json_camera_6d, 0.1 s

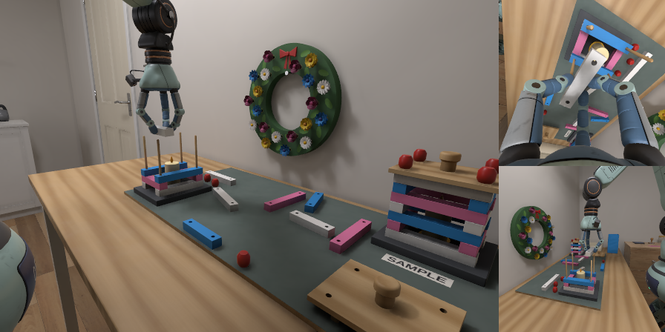R -215 -96 690, 0 97 26, 78 -16 60, 22, tips 0 -23 147, 13 11 144, -14 11 144. Base. Camera 283, 1 -97 -25
{"arm": {"position": [-0.215, -0.096, 0.690], "rotation": [-0.623, -0.205, 0.755, 0.782, -0.158, 0.603], "gripper": 0.022, "thumb": [0.000, -0.023, 0.147], "index": [0.013, 0.011, 0.144], "middle": [-0.014, 0.011, 0.144]}, "base": [0.000, 0.000, 0.000]}

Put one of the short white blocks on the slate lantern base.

{"arm": {"position": [-0.238, -0.104, 0.714], "rotation": [-0.695, -0.204, 0.690, 0.719, -0.180, 0.671], "gripper": 0.008, "thumb": [0.000, -0.015, 0.144], "index": [0.012, 0.007, 0.143], "middle": [-0.012, 0.007, 0.143]}, "base": [0.000, 0.000, 0.000]}
